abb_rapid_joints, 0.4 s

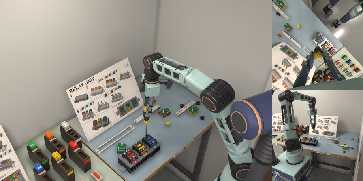R joints -48 23 -50 91 20 73 109, 509 95 268, 3 2 -100, -91 41 -1, 31. Torso joints 366. Base. Camera -337 883 1382, 58 -49 -65, -62 -78 4
MoveAbsJ [-48.2,22.9,-49.6,91.5,19.6,72.6,109.5], vmax, fine, tool0;
g_MoveTo 30.7;
Set_torso [365.7];
Set_base [0.0,0.0,0.0];

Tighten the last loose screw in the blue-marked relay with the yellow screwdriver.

MoveAbsJ [-45.3,21.8,-45.6,90.1,17.8,73.9,95.4], vmax, fine, tool0;
g_MoveTo 22.1;
